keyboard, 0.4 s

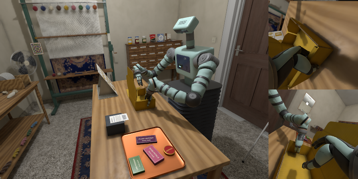R 35 425 1112, 19 84 -51, -23 -46 -85, 59, tips 13 4 105, 18 75 106, 3 75 106. L 73 542 949, -17 92 -36, 32 -30 -90, 6, tips 12 -30 103, 17 -47 103, 4 -49 103. Base. Camera 576, -2 39 92, 100 6 0

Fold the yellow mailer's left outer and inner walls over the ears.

R> d3 r1 s16 i8 q7 j12 x3 thumb 0 1 0 L> x6
